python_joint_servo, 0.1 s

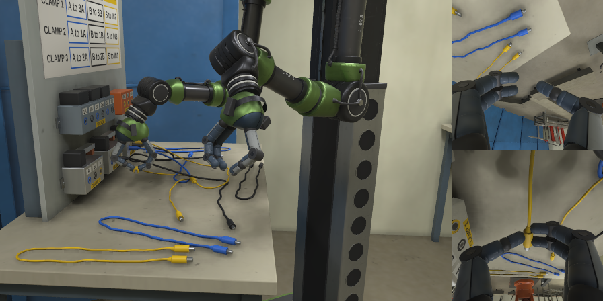R joints -14 1 95 -6 -57 -152, 528 -88 68, 0 21 -98, -99 14 3, 7, tips 0 -12 127, 12 12 130, -12 12 130. L joints 7 -6 121 -42 -99 -86, 463 346 182, 34 7 -94, -27 96 -3, 26, tips 0 22 130, 12 -21 131, -12 -21 131. Torso joints 770. Base. Camera 778 987 405, -43 -87 -25, -90 44 1
right.servo_j([-0.246, 0.018, 1.667, -0.099, -0.998, -2.653])
right.gripper.move(0.007)
right.move_thumb(0.000, -0.012, 0.127)
right.move_index(0.012, 0.012, 0.130)
right.move_middle(-0.012, 0.012, 0.130)
left.servo_j([0.125, -0.100, 2.104, -0.726, -1.724, -1.505])
left.gripper.move(0.026)
left.move_thumb(0.000, 0.022, 0.130)
left.move_index(0.012, -0.021, 0.131)
left.move_middle(-0.012, -0.021, 0.131)
torso.move(0.770)
base.move(0.000, 0.000, 0.000)

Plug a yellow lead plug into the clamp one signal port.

right.servo_j([-0.256, 0.076, 1.669, -0.177, -1.200, -2.407])
right.gripper.move(0.000)
right.move_thumb(0.000, -0.004, 0.123)
right.move_index(0.012, 0.007, 0.128)
right.move_middle(-0.012, 0.005, 0.127)
left.servo_j([0.125, -0.099, 2.103, -0.726, -1.723, -1.505])
